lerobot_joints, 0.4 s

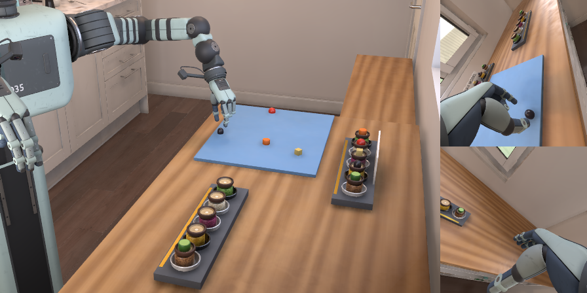R joints 150 43 51 109 64 -9 -28, 510 -234 285, 0 0 -100, 100 0 0, 81, tips 13 -10 103, 18 89 104, 3 90 105, -11 90 102. L joints 112 125 75 120 65 -5 -112, 288 468 51, 1 0 -100, -95 30 -1, 21, tips 13 -16 105, 13 -63 105, 5 -36 62, -8 -34 55. Torso joints 753. Base. Camera 1221 -558 639, -61 66 -43, 74 67 0
{"right_j1.pos": 150.5, "right_j2.pos": 42.8, "right_j3.pos": 51.1, "right_j4.pos": 108.8, "right_j5.pos": 63.6, "right_j6.pos": -9.2, "right_j7.pos": -27.8, "right_grip.pos": 100, "right_thumb_x.pos": 12.5, "right_thumb_y.pos": -10.3, "right_thumb_z.pos": 103.3, "right_index_x.pos": 17.8, "right_index_y.pos": 89.0, "right_index_z.pos": 104.3, "right_middle_x.pos": 3.3, "right_middle_y.pos": 89.6, "right_middle_z.pos": 105.3, "right_ring_x.pos": -10.6, "right_ring_y.pos": 89.9, "right_ring_z.pos": 102.2, "left_j1.pos": 112.3, "left_j2.pos": 125.0, "left_j3.pos": 75.4, "left_j4.pos": 119.8, "left_j5.pos": 64.6, "left_j6.pos": -4.7, "left_j7.pos": -111.5, "left_grip.pos": 26, "left_thumb_x.pos": 12.6, "left_thumb_y.pos": -15.8, "left_thumb_z.pos": 104.8, "left_index_x.pos": 12.6, "left_index_y.pos": -62.5, "left_index_z.pos": 105.2, "left_middle_x.pos": 5.5, "left_middle_y.pos": -36.4, "left_middle_z.pos": 62.2, "left_ring_x.pos": -8.2, "left_ring_y.pos": -33.9, "left_ring_z.pos": 55.4, "t1.pos": 752.7, "forward.pos": 0.0, "left.pos": 0.0, "turn_left.pos": 0.0}

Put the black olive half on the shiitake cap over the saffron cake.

{"right_j1.pos": 150.5, "right_j2.pos": 42.8, "right_j3.pos": 51.1, "right_j4.pos": 108.8, "right_j5.pos": 63.6, "right_j6.pos": -9.2, "right_j7.pos": -27.8, "right_grip.pos": 100, "right_thumb_x.pos": 12.5, "right_thumb_y.pos": -10.3, "right_thumb_z.pos": 103.3, "right_index_x.pos": 17.8, "right_index_y.pos": 89.0, "right_index_z.pos": 104.3, "right_middle_x.pos": 3.3, "right_middle_y.pos": 89.6, "right_middle_z.pos": 105.3, "right_ring_x.pos": -10.6, "right_ring_y.pos": 89.9, "right_ring_z.pos": 102.2, "left_j1.pos": 112.4, "left_j2.pos": 125.9, "left_j3.pos": 71.0, "left_j4.pos": 118.6, "left_j5.pos": 61.2, "left_j6.pos": -3.5, "left_j7.pos": -114.4, "left_grip.pos": 20, "left_thumb_x.pos": 12.6, "left_thumb_y.pos": -20.3, "left_thumb_z.pos": 104.3, "left_index_x.pos": 12.6, "left_index_y.pos": -59.5, "left_index_z.pos": 105.2, "left_middle_x.pos": 5.5, "left_middle_y.pos": -36.4, "left_middle_z.pos": 61.9, "left_ring_x.pos": -8.2, "left_ring_y.pos": -33.9, "left_ring_z.pos": 55.6, "t1.pos": 752.7, "forward.pos": -0.1, "left.pos": 0.0, "turn_left.pos": 0.0}
